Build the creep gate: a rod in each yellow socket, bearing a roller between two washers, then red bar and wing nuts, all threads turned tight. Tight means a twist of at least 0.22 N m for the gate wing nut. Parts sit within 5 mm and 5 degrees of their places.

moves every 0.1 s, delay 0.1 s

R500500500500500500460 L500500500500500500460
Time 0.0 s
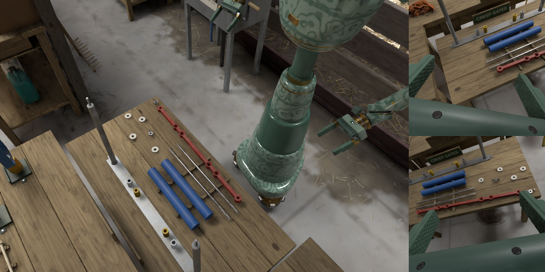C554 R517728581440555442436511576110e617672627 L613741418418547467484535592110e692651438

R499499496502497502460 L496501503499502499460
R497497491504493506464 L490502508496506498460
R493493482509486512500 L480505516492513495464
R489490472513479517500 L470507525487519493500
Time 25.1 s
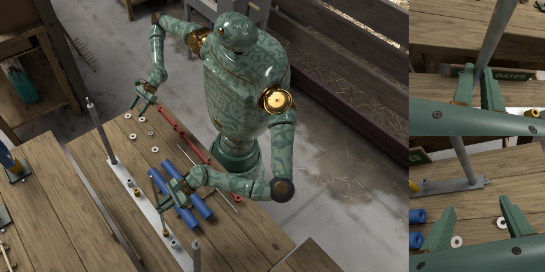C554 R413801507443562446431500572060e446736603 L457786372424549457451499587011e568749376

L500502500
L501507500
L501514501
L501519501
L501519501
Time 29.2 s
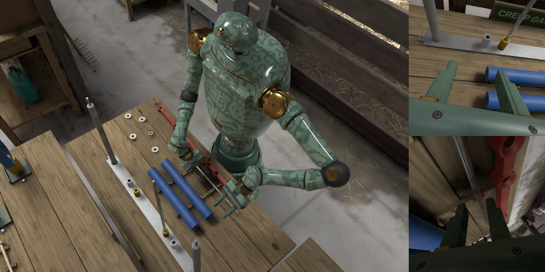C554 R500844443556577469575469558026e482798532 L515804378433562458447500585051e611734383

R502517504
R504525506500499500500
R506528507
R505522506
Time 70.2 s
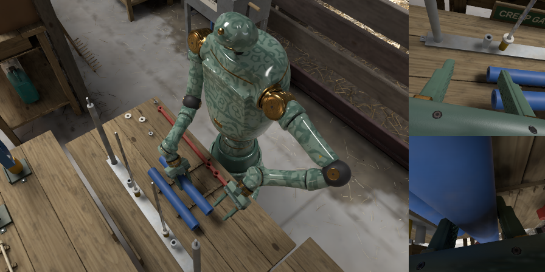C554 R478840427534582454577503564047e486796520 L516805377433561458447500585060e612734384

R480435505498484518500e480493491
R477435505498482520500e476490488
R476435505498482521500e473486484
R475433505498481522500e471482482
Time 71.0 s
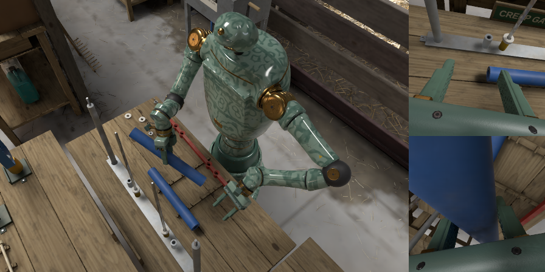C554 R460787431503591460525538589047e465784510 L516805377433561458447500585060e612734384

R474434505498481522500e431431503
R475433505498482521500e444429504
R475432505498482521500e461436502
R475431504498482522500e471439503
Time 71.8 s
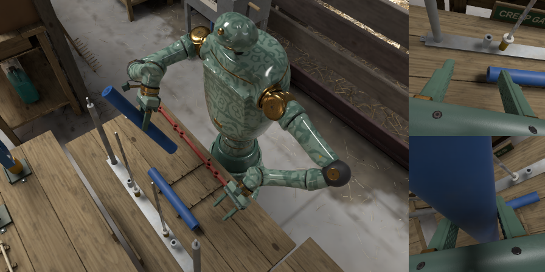C554 R440731434472581448452535580047e428736511 L516805377433561458447500585060e612734384

R478431503497482522500e496466504
R478431502497482522500
R478432502497482521500
R480436500497483520500
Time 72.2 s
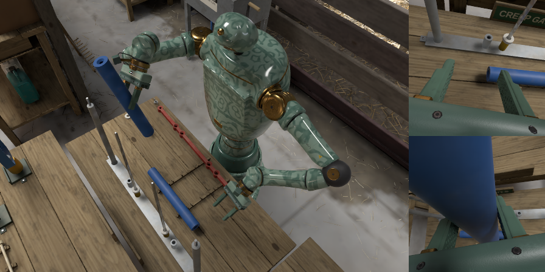C554 R430703435463569437424517563047e427720512 L516805377433561458447500585060e612734384

R480449493498486517500
R480464484498490512500
R481480475499495506500e517500473
R483493470499499503500
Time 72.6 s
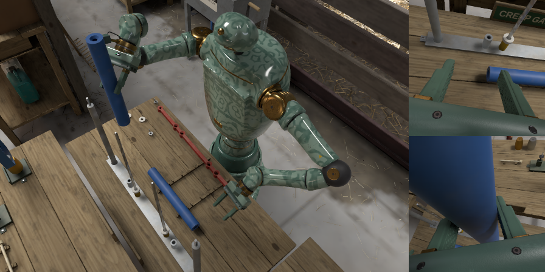C554 R422683431462559429412501547047e430714506 L516805377433561458447500585060e612734384

R488500475
R492501483
R496500493
hold
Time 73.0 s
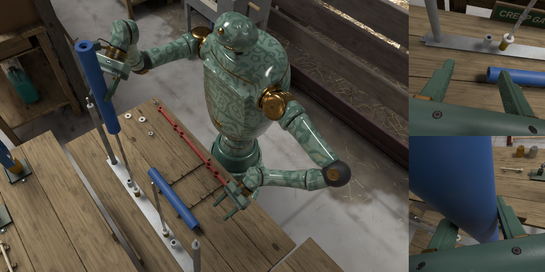C554 R417683422462559429412500547047e436713498 L516805377433561458447500585060e612734384

hold
hold
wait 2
R502502501
R502505502499500499500
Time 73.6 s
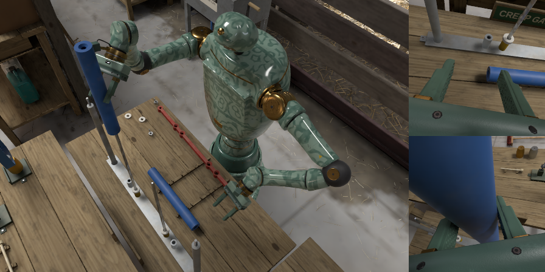C554 R417683422462559429412500547047e436713498 L516805377433561458447500585060e612734384

R502511502
R502515502
R502525501
R501533500
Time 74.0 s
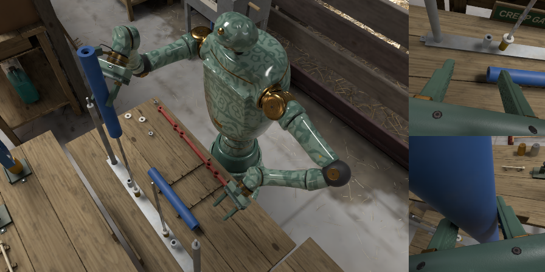C554 R417689422462558428412501547047e435718499 L516805377433561458447500585060e612734384

R500544500e498539505
R501551500
R501555500
R501556500
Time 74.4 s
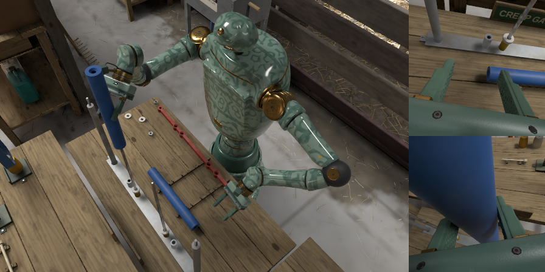C554 R417708422462558428412501547047e434734502 L516805377433562458447500585060e612734384

R501556500e506545514
R501556500e509543515
R501556500e510540517
R501555500e510536519
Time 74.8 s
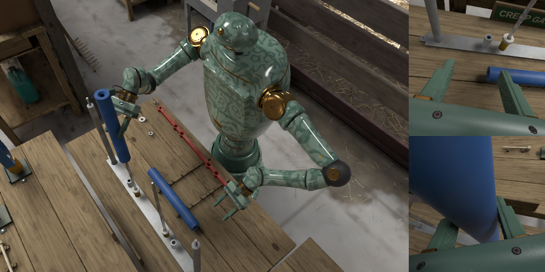C554 R417732421462558428412501547047e436753508 L516805377433561458447500585060e612734384

R501556500e511534520
R501556500500499499500e512532521
R502556500
R501556500
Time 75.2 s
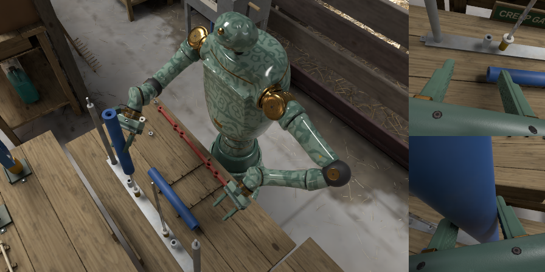C554 R417756421462558428412501547047e440767516 L516805377433561458447500585060e612734384

R501556500
R501557500
R501554500e515520514
R501550501
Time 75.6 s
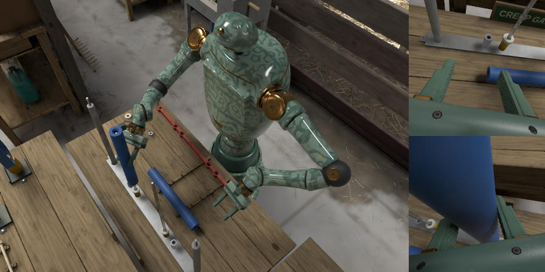C554 R417780420463558428412501547047e445777525 L516805377433561458447500585060e612734384

R501539501
R501528501
R501517501
R501510500
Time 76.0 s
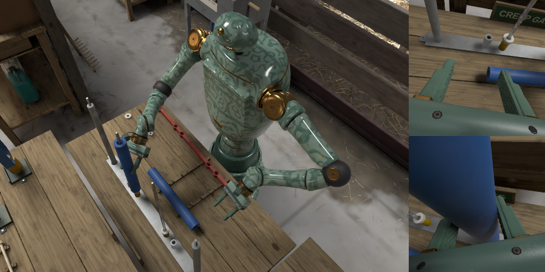C554 R417796420462558428412501547047e449782529 L516805377433561458447500585060e612734384

hold
hold
hold
R500499500500500500500
hold
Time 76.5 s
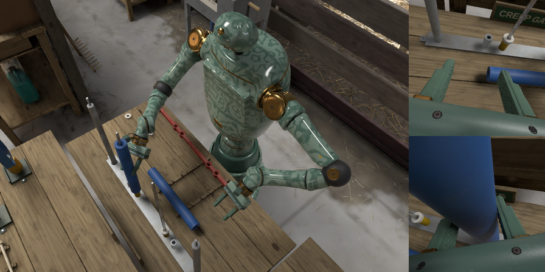C554 R417797420462558428412500547047e450782529 L516805377433561458447500585060e612734384

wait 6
R500499501500500500523 L500500501501500500504
L497501503503498499500
L493503505507494498500
R500500500 L485508510513489498500
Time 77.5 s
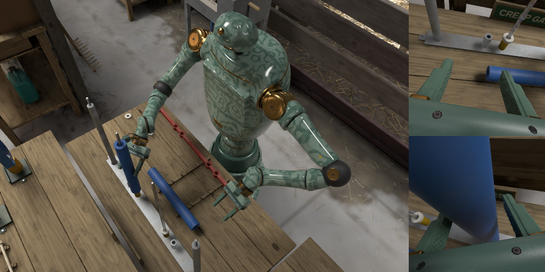C554 R417797420462558428412500547070e450782529 L515805378434563458446499584064e612734384

R501501501 L479512514519485497500
R503502505 L475514518523483496500
R506503512500501499500 L475514520524482495500
R511502522 L474513521524481495500
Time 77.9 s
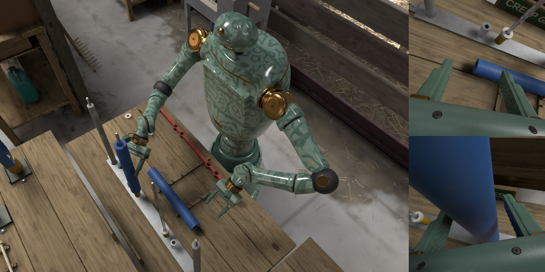C554 R418797421462558428412500547070e450783530 L508809383444575464430482569064e603744381

R515501531 L474513521524481495500
R513504540500504500500 L474513521524481495500
R508509548500509500500e518514539 L474513522525481495500
R500516556500515499500e525516541 L474513522524481496500
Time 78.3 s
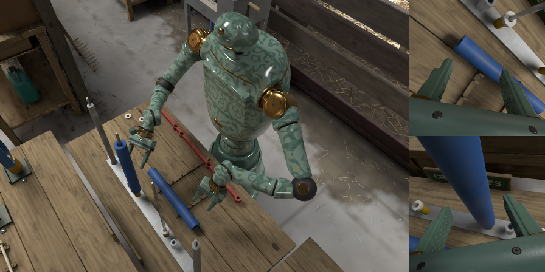C554 R423798433461559429413501549070e452786541 L496815391458588479413468539064e587756380

R494521562501521499500e530514542 L473512521524481496500
R490524566501524499500e532511541 L473512521524482496500
R490525568501525499500e534508540 L472511522524481496500
R490526568501525499500e535505538 L473511522524481495500
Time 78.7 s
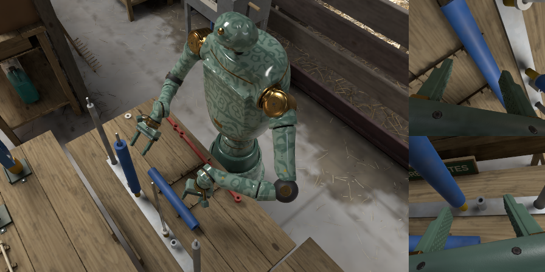C554 R421806457444559442429502570070e464792559 L485821400466594502406466501064e573762382

R490526569501525499500e535502535 L472510522524481496500
R490526569502525499500 L472510521524482496500
R491527570502526499500 L472511522524482496500
R491526570501526499500 L472510520523482496500
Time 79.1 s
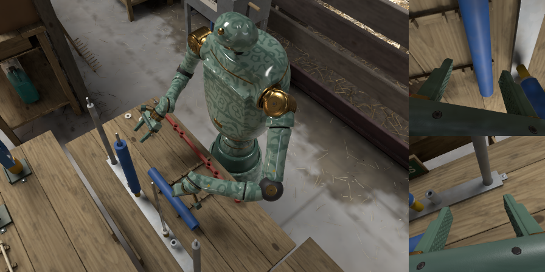C554 R417817485429561464457502590070e477793574 L473825409469592526408479466064e561768386

R492526570501525499500 L475513519521483496500
R493526570502525499500 L481520514515487498500
R494526570502525499500 L488526509510492499500
R494527567502525499500 L495524504505496500500
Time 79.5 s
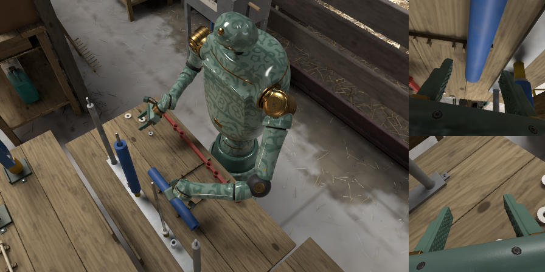C554 R414827514423563491490502599070e489790584 L462831416465583544419497442064e553773393

R495528562501523499500 L498517501
R497532548501518500500 L500510500
R499533531501511500500
R499528515501506500500
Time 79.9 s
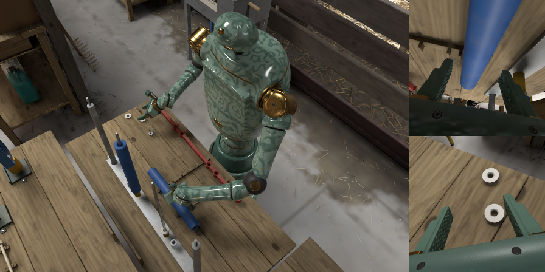C554 R412839538424564515521501598070e496789587 L461839417464581547421500439064e550777397

R500519505
R501510501
hold
hold
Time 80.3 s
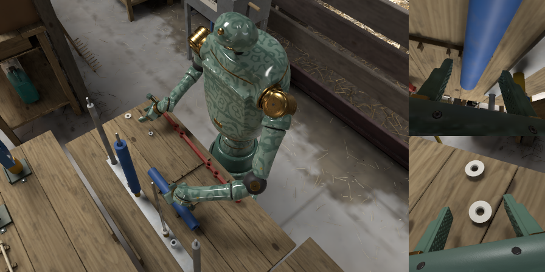C554 R411848542425563520526500597070e496790585 L461839417464581547421500439064e551777397

hold
L500505501
L499512501
L499520501
L499525501
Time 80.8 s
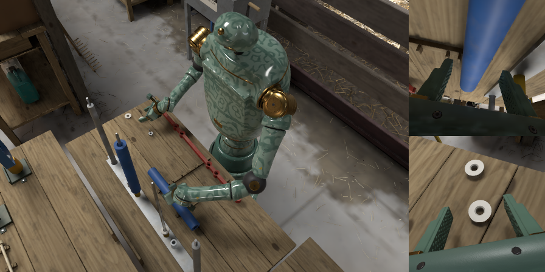C554 R411848542425563520526500597070e496790585 L461842418464581547421500439064e550777398

L499526501
L500522501
L500514500
L500508499
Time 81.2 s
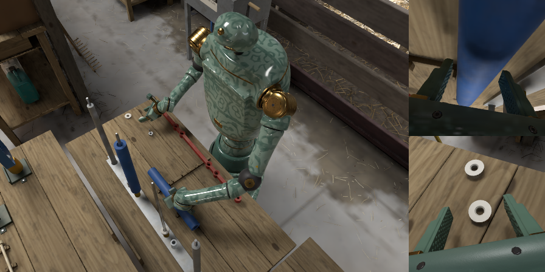C554 R411848542425564520526500597070e496790585 L460852418464581547421500439064e546780403

L500503500
hold
hold
L501500500500500499460
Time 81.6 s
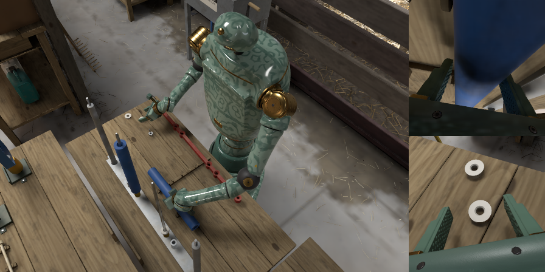C554 R411848542425563520526500597070e496790585 L460854418464581547421500439064e545781404

L500500500500500500460
L500499500500500500460
L499499498500500500490
L499499499500500500490
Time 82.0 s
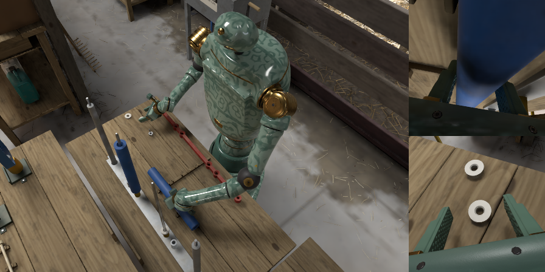C554 R411848542425563520526500597070e497790585 L461854418464581547421500439047e546781404

L499499499500500501490
hold
hold
hold
